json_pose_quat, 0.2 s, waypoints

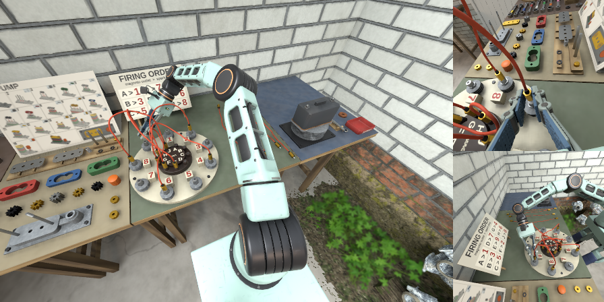R 605 239 99, -27 72 -64, 94 34 -1, 16. Base. Camera -8 105 589, 60 -25 -76, -38 -92 0
{"arm": {"position": [0.605, 0.239, 0.099], "rotation": [0.348, -0.521, -0.742, -0.240], "gripper": 0.016}, "base": [0.000, 0.000, 0.000]}

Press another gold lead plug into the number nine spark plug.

{"arm": {"position": [0.605, 0.239, 0.092], "rotation": [0.348, -0.522, -0.741, -0.240], "gripper": 0.000}}
